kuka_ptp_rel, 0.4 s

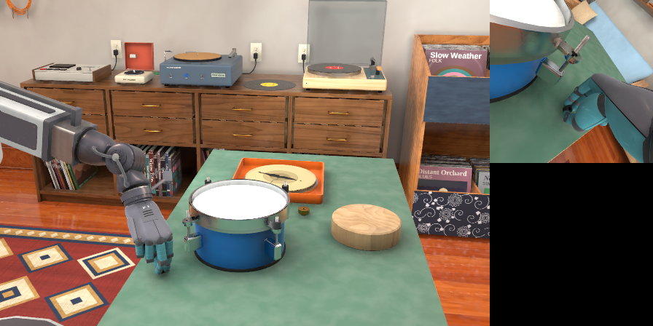R joints 35 77 39 -27 -50 49, 513 -391 17, 0 1 -100, 31 -95 -1, 8, tips 16 37 122, 24 60 122, 6 59 123, -8 29 70, -16 30 61. Torso joints 609. Base. Camera 449 -1343 592, 24 91 -35, 97 -25 0

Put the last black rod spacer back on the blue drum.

PTP_REL {A1 -0.16, A2 6.10, A3 -7.4, A4 1.98, A5 -5.53, A6 -3.23}
GRIP(0.0)
SET_ring({ring_x 0.2, ring_y -0.3, ring_z -2.7})
SET_little({little_x -0.6, little_y 1.1, little_z -1.4})
